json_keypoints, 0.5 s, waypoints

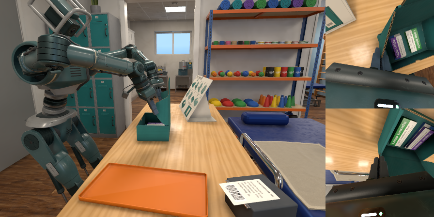R 538 -150 158, 36 22 -91, -53 85 -1, 3. L 534 140 158, 36 -21 -91, -51 -86 -1, 3. Base. Camera 656 -975 386, -10 96 -25, 100 10 -1
{"right": {"points": [495.0, -176.1, 266.9, 544.0, -159.5, 158.0, 532.0, -140.5, 157.9]}, "left": {"points": [490.7, 164.2, 266.8, 528.4, 129.9, 157.6, 539.7, 149.3, 157.7]}, "base": [0.0, 0.0, 0.000]}

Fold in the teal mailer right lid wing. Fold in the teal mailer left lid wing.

{"right": {"points": [438.9, -106.7, 234.1, 511.2, -121.8, 138.8, 512.8, -97.7, 139.2]}, "left": {"points": [436.2, 92.2, 233.2, 509.7, 85.1, 137.8, 507.5, 109.1, 137.4]}, "base": [0.1, 0.0, 0.000]}
